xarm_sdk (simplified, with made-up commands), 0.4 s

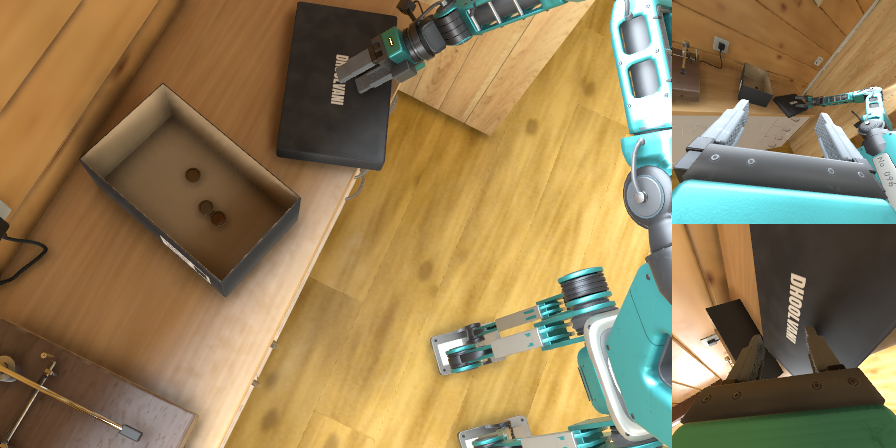R 347 -623 73, 77 0 -64, -64 0 -77, 58. L 374 101 394, 29 -94 -18, -88 -33 34, 94. Camera 630 -66 1120, -17 -27 -95, -96 24 10
right.set_servo_cartesian([346.8, -622.5, 72.7, -129.7, 0.0, -90.0])
right.set_gripper_position(524)
left.set_servo_cartesian([374.1, 101.1, 393.5, 117.8, -67.7, -8.9])
left.set_gripper_position(850)

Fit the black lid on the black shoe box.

right.set_servo_cartesian([327.2, -607.1, 70.7, -130.0, 0.2, -89.9])
right.set_gripper_position(529)
left.set_servo_cartesian([374.1, 100.7, 393.6, 117.9, -67.7, -9.0])
